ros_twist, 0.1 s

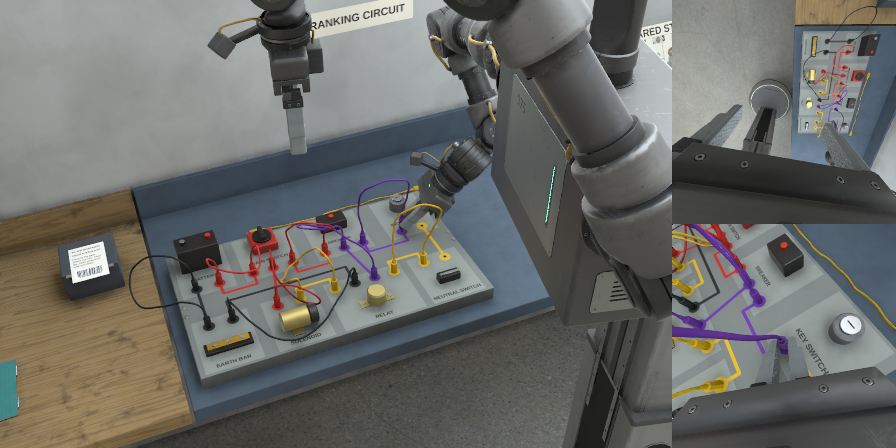R 215 -481 62, 64 -7 -76, -10 -99 0, 13. L 450 -80 590, 0 0 -100, 0 -100 0, 110. Base. Camera 470 828 1135, -6 -78 -63, -99 12 -5

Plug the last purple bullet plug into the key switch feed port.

right_twist: {linear: {x: 0.000, y: -0.004, z: -0.028}, angular: {x: 0.00, y: 0.00, z: 0.00}}
right_gripper: {position: 0.000}
left_twist: {linear: {x: 0.000, y: 0.000, z: 0.000}, angular: {x: 0.00, y: 0.00, z: 0.00}}
left_gripper: {position: 0.110}
cmd_vel: {linear: {x: 0.000, y: 0.000}, angular: {z: 0.00}}
